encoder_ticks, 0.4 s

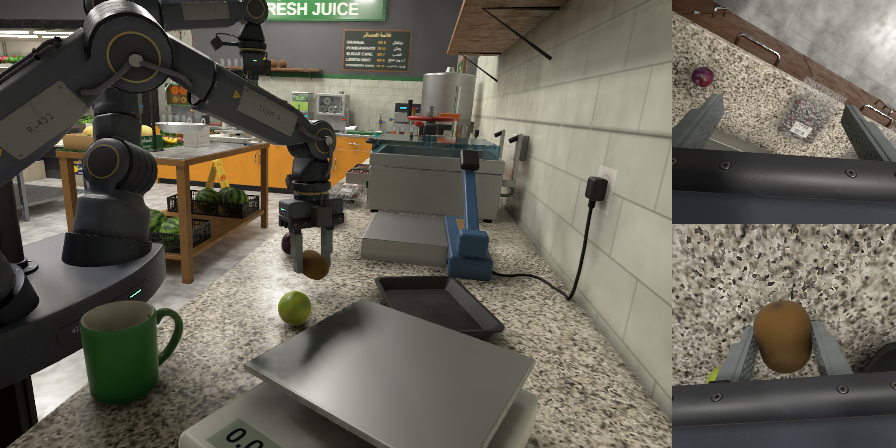R joints -38 64 5 63 -26 68 98, 491 143 59, 5 -5 -100, 71 71 0, 48. L joints 2 -14 -27 82 -24 99 -12, 234 493 332, 0 0 -100, -41 91 0, 110. Torso joints 528. Camera 674 -585 341, -18 95 -26, 98 20 4
1614,2779,2107,2769,1755,2820,3169,48,2075,1894,1737,2982,1777,3169,1915,110,528

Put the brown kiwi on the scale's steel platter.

1697,2677,2099,2806,1756,2852,3056,46,2075,1894,1736,2982,1778,3169,1915,110,528
